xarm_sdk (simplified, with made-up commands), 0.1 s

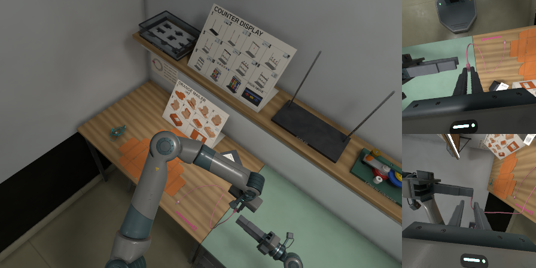R 515 42 1193, 0 100 0, 0 0 -100, 30. L 548 83 1196, 1 0 -100, 1 100 0, 11. Base. Camera 68 47 2308, 49 30 -82, 64 -76 11
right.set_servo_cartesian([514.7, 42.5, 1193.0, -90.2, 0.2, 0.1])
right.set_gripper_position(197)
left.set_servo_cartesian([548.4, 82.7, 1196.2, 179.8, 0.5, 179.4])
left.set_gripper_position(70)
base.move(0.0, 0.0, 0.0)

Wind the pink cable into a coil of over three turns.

right.set_servo_cartesian([513.1, 56.8, 1193.3, -90.1, 0.4, 0.1])
left.set_servo_cartesian([539.5, 81.5, 1205.5, 179.8, 0.0, 179.9])
left.set_gripper_position(0)
base.move(-0.1, -0.1, 0.0)
